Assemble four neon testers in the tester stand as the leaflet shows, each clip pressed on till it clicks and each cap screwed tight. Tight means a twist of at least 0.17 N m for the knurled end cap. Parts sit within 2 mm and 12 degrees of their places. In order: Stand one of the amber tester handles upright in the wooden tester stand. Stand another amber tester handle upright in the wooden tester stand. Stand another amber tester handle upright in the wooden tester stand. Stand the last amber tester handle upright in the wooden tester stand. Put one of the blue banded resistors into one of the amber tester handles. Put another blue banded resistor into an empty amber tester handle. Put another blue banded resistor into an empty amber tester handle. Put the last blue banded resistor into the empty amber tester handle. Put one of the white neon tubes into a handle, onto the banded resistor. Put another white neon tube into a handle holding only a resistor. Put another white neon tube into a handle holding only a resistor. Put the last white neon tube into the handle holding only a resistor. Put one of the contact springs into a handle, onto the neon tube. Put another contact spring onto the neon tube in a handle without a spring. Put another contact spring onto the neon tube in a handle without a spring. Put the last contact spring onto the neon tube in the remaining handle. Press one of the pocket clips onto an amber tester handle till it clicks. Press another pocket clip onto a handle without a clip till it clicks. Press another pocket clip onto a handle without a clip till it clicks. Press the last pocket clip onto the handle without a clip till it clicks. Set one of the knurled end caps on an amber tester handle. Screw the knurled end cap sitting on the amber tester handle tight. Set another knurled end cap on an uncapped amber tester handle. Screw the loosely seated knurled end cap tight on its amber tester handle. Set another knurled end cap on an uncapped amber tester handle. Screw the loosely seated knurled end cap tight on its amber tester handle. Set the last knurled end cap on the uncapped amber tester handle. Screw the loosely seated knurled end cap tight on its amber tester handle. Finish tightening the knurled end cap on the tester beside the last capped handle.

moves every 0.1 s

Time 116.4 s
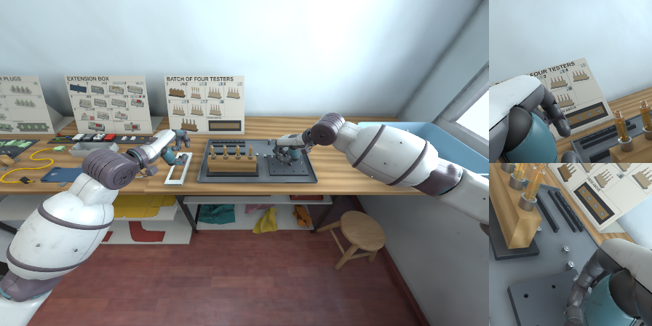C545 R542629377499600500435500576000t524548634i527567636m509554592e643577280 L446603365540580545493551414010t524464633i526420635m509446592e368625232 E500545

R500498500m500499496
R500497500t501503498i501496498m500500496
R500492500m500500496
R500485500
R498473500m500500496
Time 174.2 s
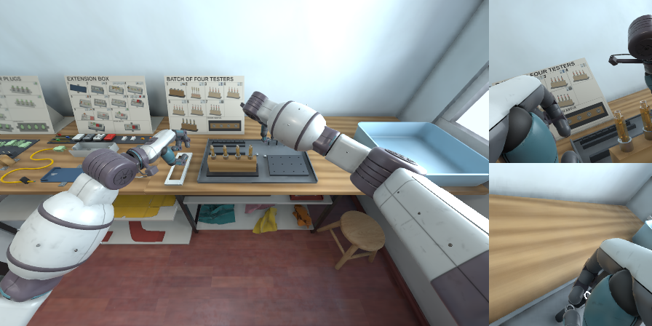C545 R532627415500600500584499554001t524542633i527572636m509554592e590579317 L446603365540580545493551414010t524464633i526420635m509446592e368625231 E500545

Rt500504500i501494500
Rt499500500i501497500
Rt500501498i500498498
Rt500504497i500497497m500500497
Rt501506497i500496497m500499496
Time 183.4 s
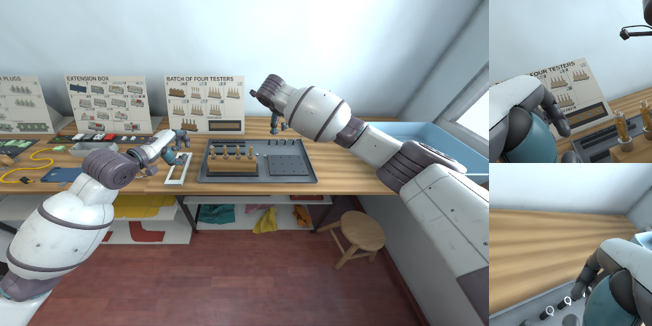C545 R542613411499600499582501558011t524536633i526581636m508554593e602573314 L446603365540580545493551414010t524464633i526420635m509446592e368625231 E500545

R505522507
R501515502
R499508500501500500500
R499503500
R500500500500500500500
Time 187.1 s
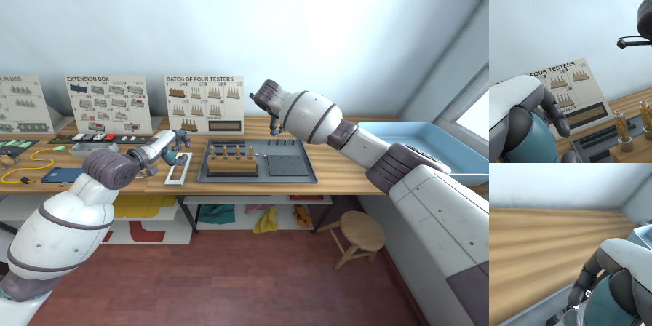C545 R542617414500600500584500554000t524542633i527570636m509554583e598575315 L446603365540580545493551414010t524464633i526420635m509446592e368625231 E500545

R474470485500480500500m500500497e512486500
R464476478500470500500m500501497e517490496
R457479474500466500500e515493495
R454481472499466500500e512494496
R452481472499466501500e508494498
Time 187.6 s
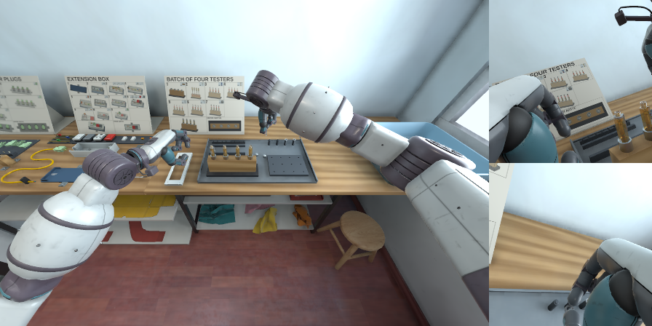C545 R522604402501600501546499589000t524542633i527570636m509555578e604570314 L446603365540580545493551414010t524464633i526420635m509446592e368625231 E500545

R452481473499466501500e506494499
R453480473500465501500e504493500
R453480472499465501500e502493501
R453480472499465501500e499494502
R454482471499467501500e497495503
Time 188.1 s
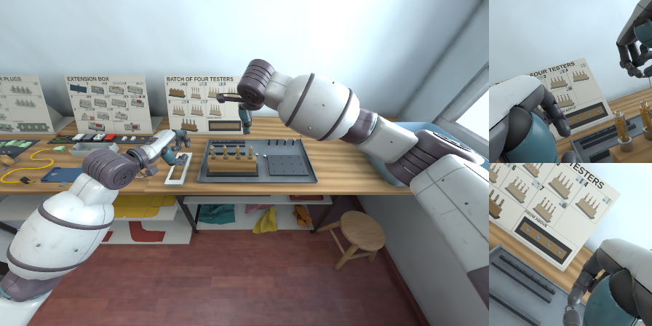C545 R498594388501600501487500599000t524542633i527570636m509555578e605566315 L446603365540580545493551414010t524464633i526420635m509446592e368625232 E500545

R457487468499468501500e496497503
R463494466499473501500e497502501
R470502465499479502500e499506499
R479509470499486502500
R486514478499492501500
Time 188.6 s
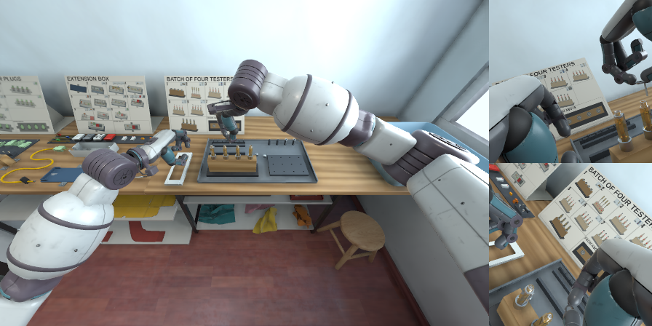C545 R484592373500600500453500588000t524542633i527570636m509555578e604566316 L446603365540580545493551414010t524464633i526420635m509446592e368625232 E500545

R491515488499496501500
R495515495
R498512499
hold
hold
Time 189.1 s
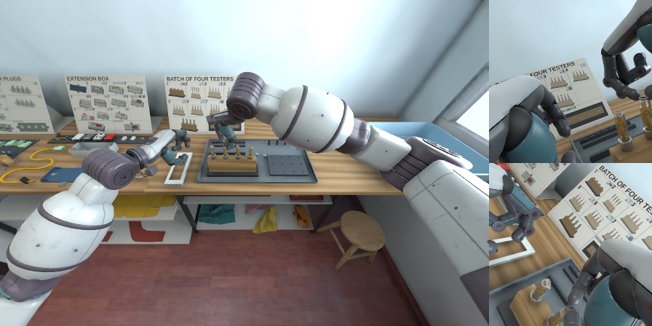C545 R481598370499600499450500587000t524542633i527570636m509555578e603570315 L446603365540580545493551414010t524464633i526420635m509446592e368625231 E500545

hold
R499501500t501508496i501493496
R499502500t501509496i501492496
R499503501
R500503501501500500500
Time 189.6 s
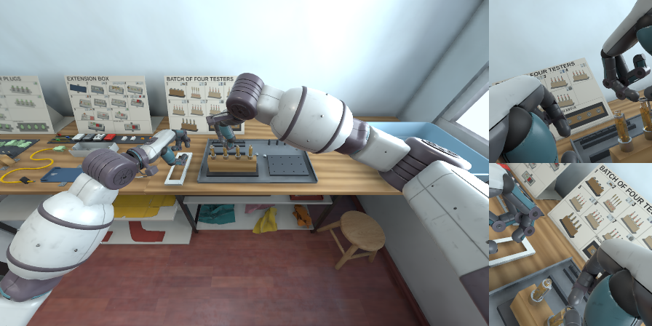C545 R481599370499600499450500587000t524542633i527570636m509555578e603570315 L446603365540580545493551414010t524464633i526420635m509446592e368625232 E500545

hold
R500502499
R500502499
R500503500
R500504500
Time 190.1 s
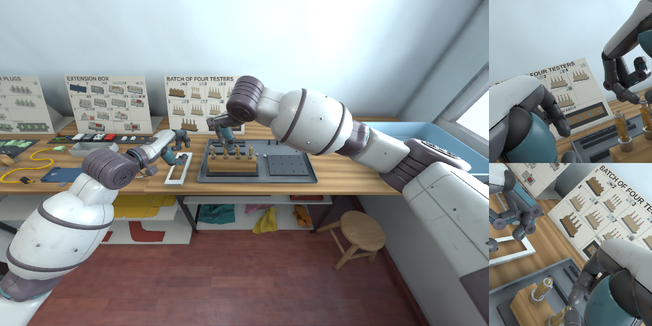C545 R481600370499600500450499587000t524542633i527570636m509555578e603571314 L446603365540580545493551414010t524464633i526420635m509446592e368625232 E500545

R500504500
R500504500
hold
hold
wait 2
R500502500
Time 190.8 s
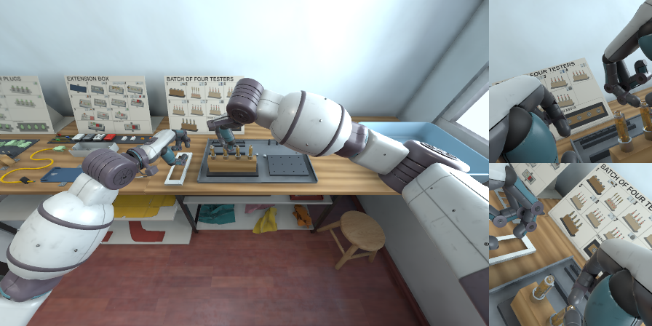C545 R481601370499600500450499587000t524542633i527570636m509555578e603572314 L446603365540580545493551414010t524464633i526420635m509446592e368625232 E500545

R500504500
R500505500
R500507500
R500509500
R500510500
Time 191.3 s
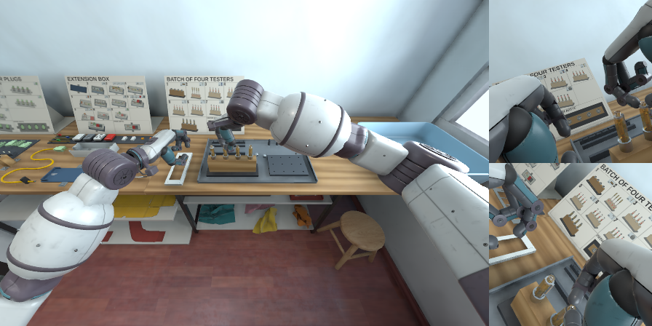C545 R481602370499600501450499587000t524542633i527570635m509555578e603573314 L446603366540580545493551414010t524464633i526420635m509446592e368625232 E500545

R500510500
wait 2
R500508500t501504499i501496499
R500507500t500500501i500499500
R500506500t500499500i500501500
R500505500
R500503500t500498500i500502500
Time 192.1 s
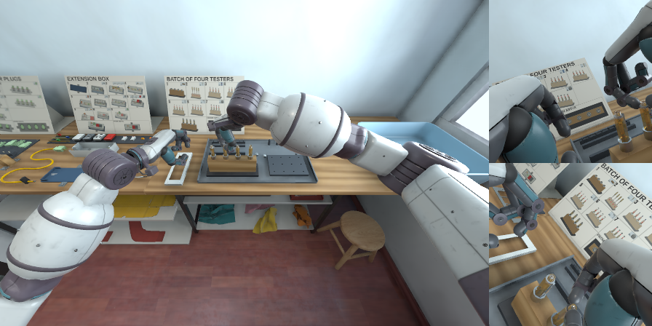C545 R481602370499600500450499587001t524542632i527571635m509555578e603573314 L446603365540580545493551414010t524464633i526420635m509446592e368625232 E500545

R500501500t500497501
R500499500t500494501i499506500m500500501
R500496500t500492501i498510501m500499507e501494501
R501489500t500496500i499507500m500498509
R503483502500501500500m500499509
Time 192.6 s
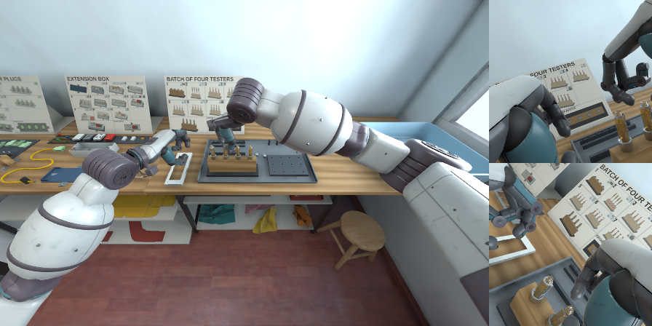C545 R481600370499600500450499587013t524534633i526580635m509554586e604571314 L446603365540580545493551414010t524464633i526420635m509446592e368625232 E500545

R510483505500505501500t500502500m500500507
R520487510500511501500
R534491516500517500500m500501503
R544493521500522499500e516493494
R549494524500525499500e517492493
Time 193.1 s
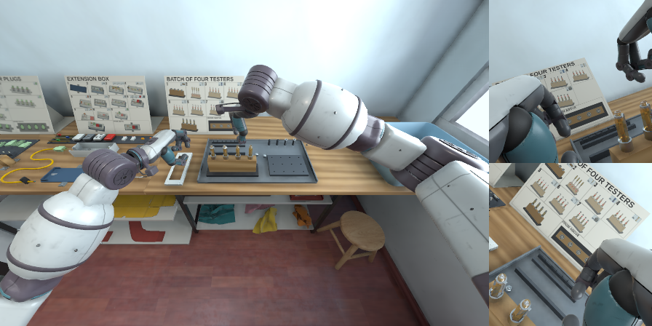C545 R496594377499600501474499597012t524536633i526580635m509555593e609568312 L446603365540580545493551414010t524464633i526420635m509446592e368625231 E500545

R550494525500526500500e516492493
R551495525500526500500e513494494
R552496526500526499500e511495495
R550500526500527499500e507496497
R549506527500528499500e504498498
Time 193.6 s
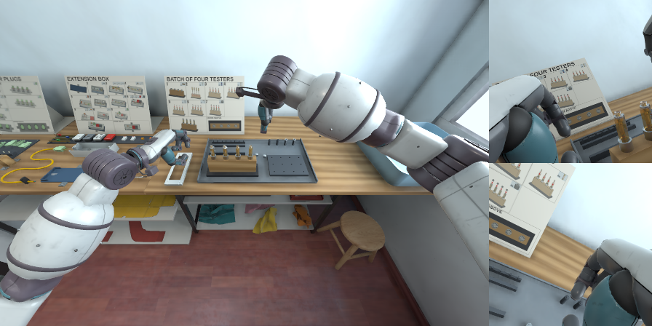C545 R521593390499600501520500598012t524536633i526580635m509555593e615566309 L446603365540580545493551414010t524464633i526420635m509446592e368625232 E500545

R546517528500529499500e500504499
R543525529500530499500e494508501
R540531529500530499500e490510503
R539532529500529499500
R539532528500529498500
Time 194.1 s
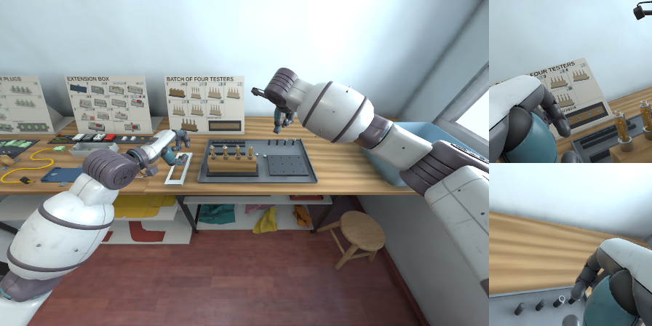C545 R542606405499600500566501575012t524536633i526580635m509555593e613569310 L446603365540580545493551414010t524464633i526420635m509446592e368625231 E500545

R537532527500529498500
R529531521500522499500
R519529514500514499500e490508503
R510523507501507499500
R503516503
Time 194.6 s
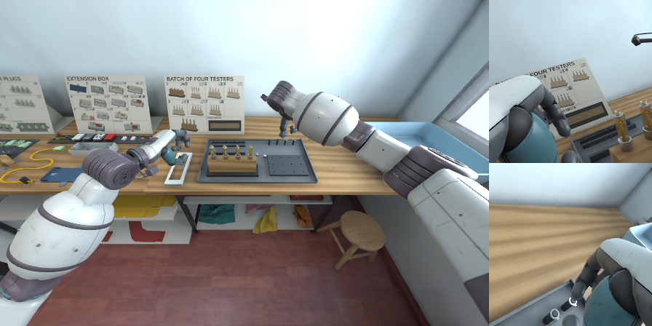C545 R554619413500600500584500554012t524536633i526580635m509555593e607574311 L446603365540580545493551414010t524464633i526420635m509446592e368625231 E500545

R500509500
R499503500
hold
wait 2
R500505502
R499510504
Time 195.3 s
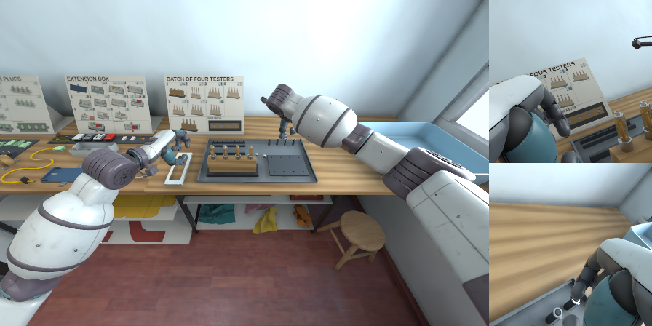C545 R553620413500600501584500554012t524536633i526580635m509555593e607575311 L446603365540580545493551414010t524464633i526420635m509446592e368625232 E500545

R499514505
R499513504
R500511502
R500509500
hold
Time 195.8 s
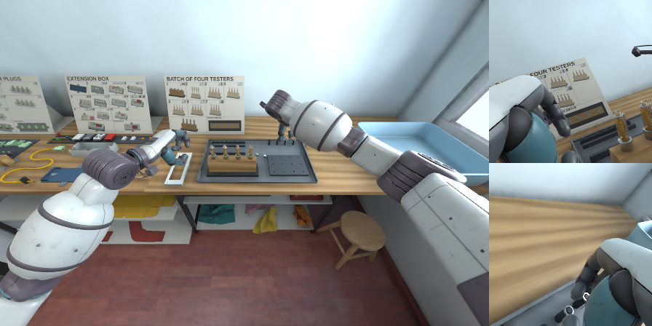C545 R553627415500600500584500554012t524536633i526580635m509555593e605578311 L446603365540580545493551414010t524464633i526420635m509446592e368625231 E500545

hold
R500500500
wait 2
Rt500503500i500497500
Rt500504500i500496500
Ri500496500
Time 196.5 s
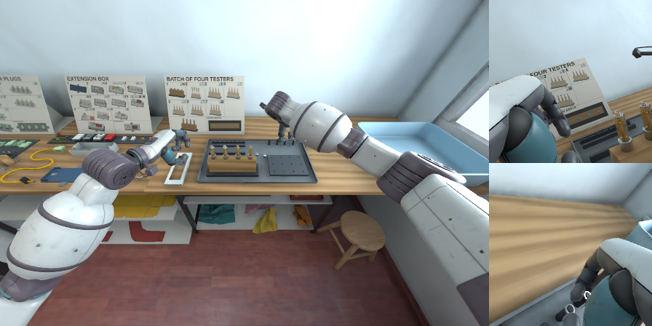C545 R553627415500600501584500554007t524538633i526577635m509555593e605578311 L446603365540580545493551414010t524464633i526420635m509446592e368625232 E500545

Rt500502500i500496500
Rt500502500i500496500
Rt500503500i500496500
Rt500503500i500496500
Rt500504500i500496500
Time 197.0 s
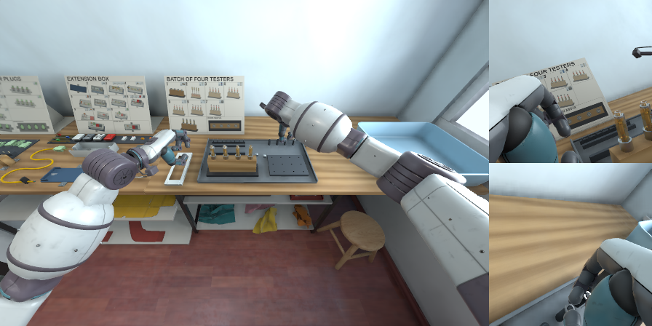C545 R553627415500600501584500554000t524542633i527571635m509555593e605578311 L446603365540580545493551414010t524464633i526420635m509446592e368625231 E500545

Rt500504500i500496500
Rt500499500i500500501
Rt501501499i501498499m500500499
Rt501503497i501496497m500500496
Rt501506497i501494497
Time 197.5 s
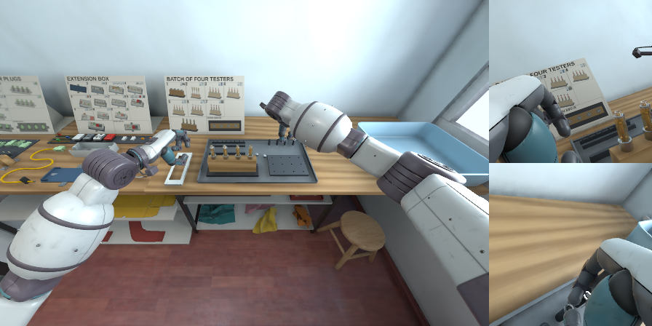C545 R553627415500600500584500554000t524542633i527570635m509555590e605578311 L446603365540580545493551414010t524464633i526420635m509446592e368625231 E500545

Rm500500496
R500497500m500500496
R500491500m500500496
R500486501m500500496
R500483500e501490503
